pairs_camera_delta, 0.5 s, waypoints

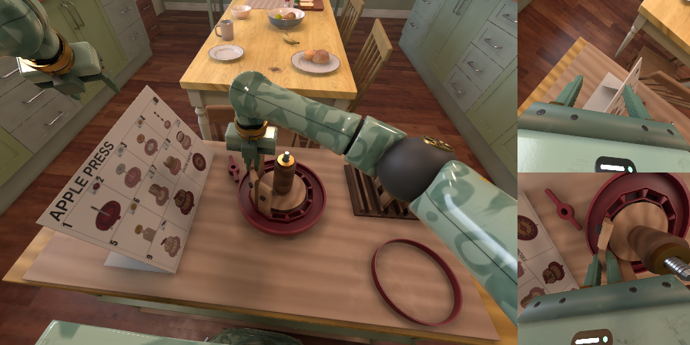R -16 -18 563, 0 60 80, 99 12 -9, 11. L -365 -184 481, -18 8 98, 95 -25 19, 72. Base. Head 7 52. Camera 597, 0 -62 -78

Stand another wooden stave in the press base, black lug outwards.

R: position x=+0 y=-3 z=-2 rotation rx=+0.5 ry=+0.4 rz=-0.3 grip=+19 | L: position x=+0 y=+0 z=+0 | base forward=+0 left=+0 turn_left=+0.0
